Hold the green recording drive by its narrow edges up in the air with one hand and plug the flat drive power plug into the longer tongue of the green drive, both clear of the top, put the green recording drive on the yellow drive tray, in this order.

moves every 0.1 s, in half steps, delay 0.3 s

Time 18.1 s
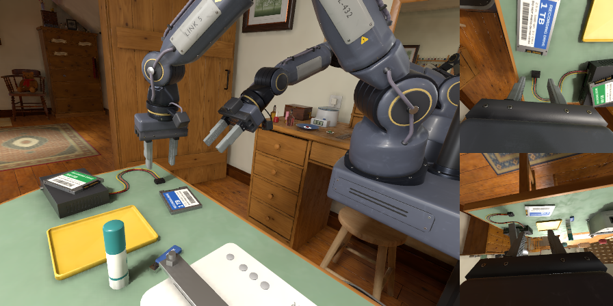C520 R491545390440567456560501420046e581480455 L459561392490598515417500444046e513453357

L498536500
L498524498
L498516498
hold
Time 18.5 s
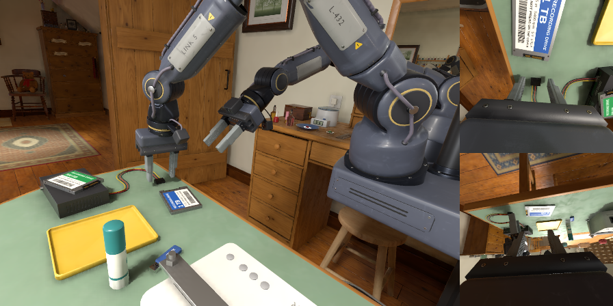C520 R490545390440567456559500420046e581480455 L459570392491598515417500444046e509458358

L498504498
L498502498500498500460
L498502498500498500460
L498502498500500500460
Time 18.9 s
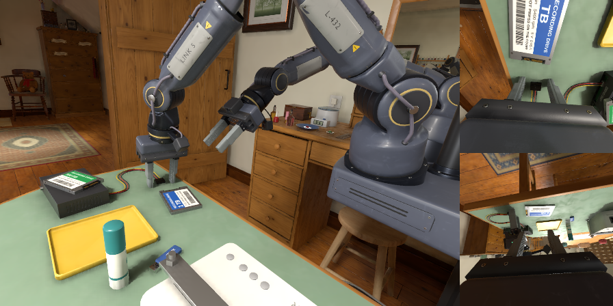C520 R491545390440567456559501420046e581480455 L459573392490598515417500444046e507459358

hold
hold
L496502497500500500468
hold
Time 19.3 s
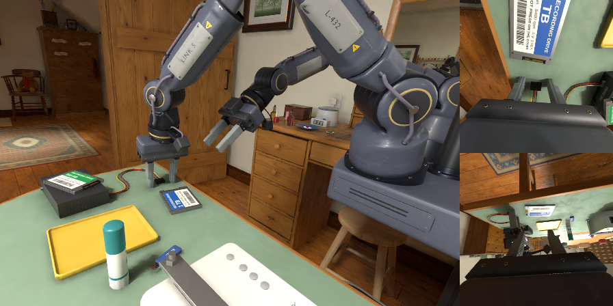C520 R491545390440567456559501420046e581480455 L459573392490598514418500443046e507459358

hold
hold
hold
hold
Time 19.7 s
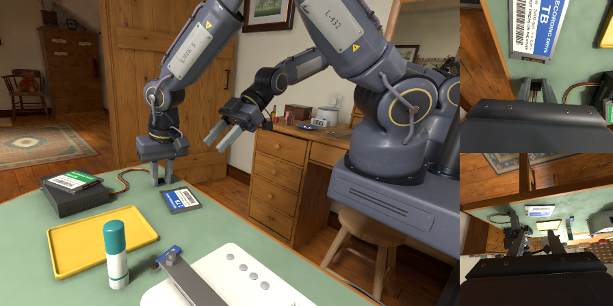C520 R490545390440567456560500420046e581480455 L459573392490598514417500444023e507459358

hold
R495502495 L498496498
R491500495 L499486496500502500500
R485500490 L504464488500508500500
R480500485 L507444481498516498500
R478502485 L510444475496536497500
R480502487 L510454473494554497500
R482500487 L512466472492562497500
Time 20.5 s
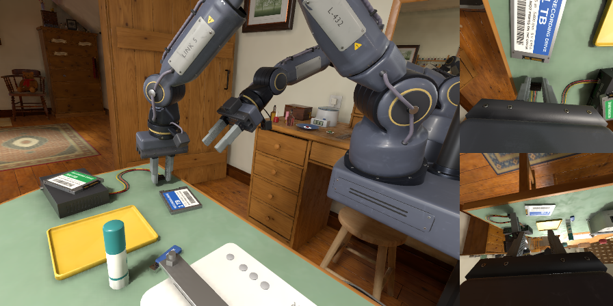C520 R490545389440567456559500420046e581480454 L459571392490598514417500444023e509457357

R484500487500500500500 L513468470492564497500
R483500489 L515472470492566499500
R481500489 L513474470494564499500
R482500487 L515478470494564501500
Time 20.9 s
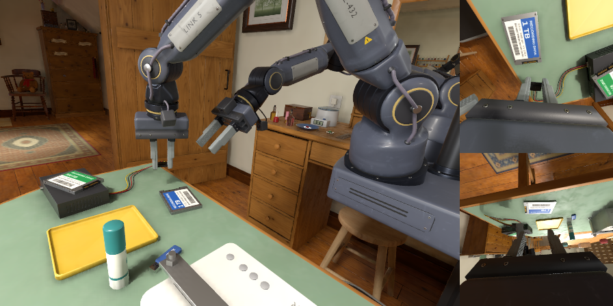C520 R486545387440567456559500420046e579483451 L461559387495599513404500471023e515452353

R484500487 L513478470494566501500e538470488
R483500489 L514484474494564501500
R481500489 L512486475493564503500
R481500489498500500500 L511490481493562505500
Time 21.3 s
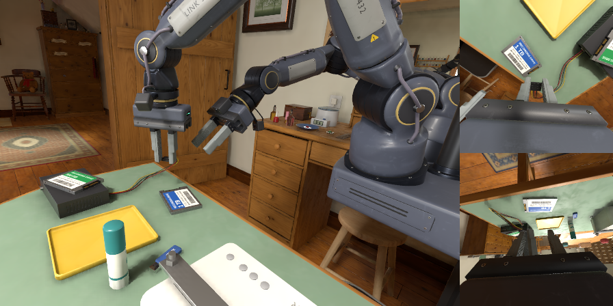C520 R483545385440567456559500420046e577485449 L465552380501600508403500524023e518449349

R482500487 L510492485495556503500
R482500487 L509496491498542502500
R482500487 L507498495498528502500
hold
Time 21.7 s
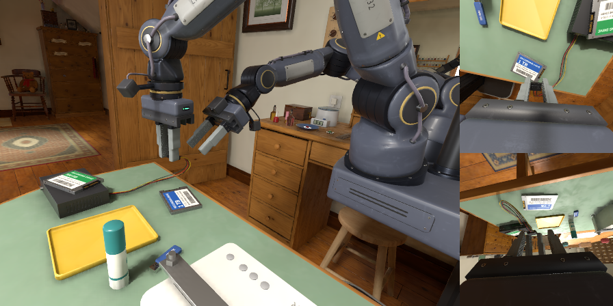C520 R481545383440567456560500420046e576488447 L468549376502600502424500565023e522447347

L500502498
hold
hold
R487508492
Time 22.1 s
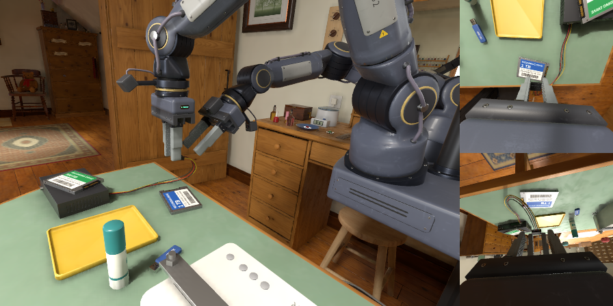C520 R479545381441567455560499420046e575490444 L470548375500600500440500580023e524446346

R482518487
R476524482502500502500
R472524482 L498502498500502500500
R476518484
R483510489
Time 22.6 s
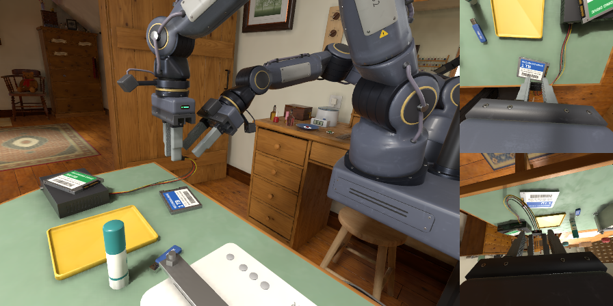C520 R478546380440567455559499420046e574492443 L470548375500600500440500580023e524446346

R489504492
hold
hold
R492500497500500500460
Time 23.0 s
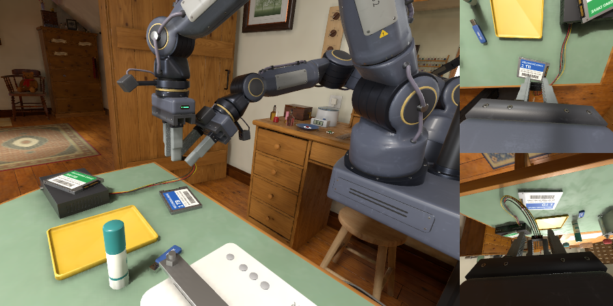C520 R474550378440567456560500420046e573496439 L470548375500600500441501581023e524446346

R492500497500500500460
R492500497500500500460
R493500495500500500460
R493502495500500500471
hold
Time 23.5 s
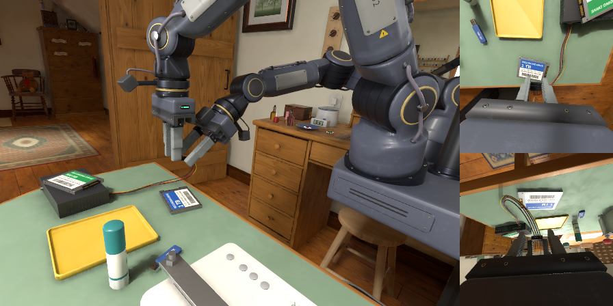C520 R474550378440566456559500420044e573497438 L470548375500600500441501581023e524446346

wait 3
L498500498
hold
hold
L498502498502500500513
hold
hold
L498500498
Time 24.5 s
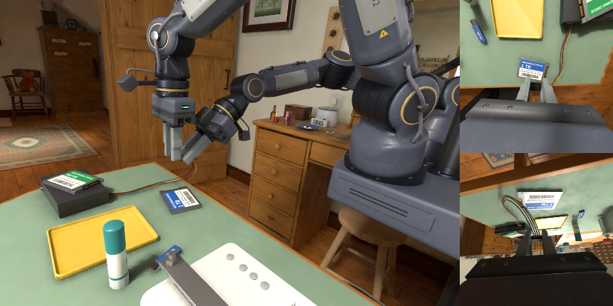C520 R474550378440566456559500420022e573497438 L470548375500600500441500581023e524446346

hold
hold
L494500497500500500540
L491496495500500500540
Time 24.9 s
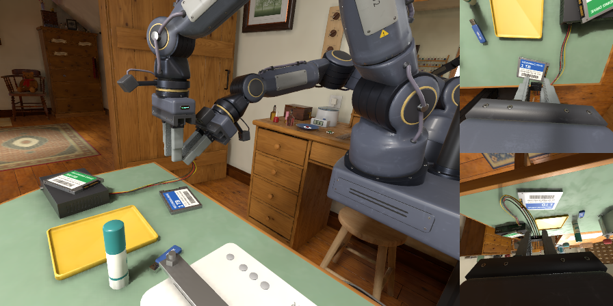C520 R474550378440567456559500420022e573497438 L470548375500600500441500580036e524446346

R492500497 L471488490500494498540
L442480485500482498529
L425480487502466498500
L429488491502450498500
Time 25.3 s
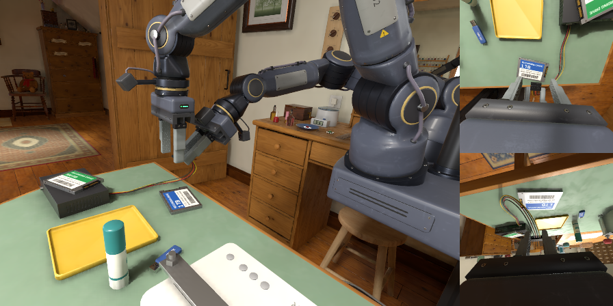C520 R474550378440566456559500420022e573497438 L470547374500600500441500581065e524446346

L438496497502440498500
L439500499502434498500
L439502499502434500500
L438504499502434500500
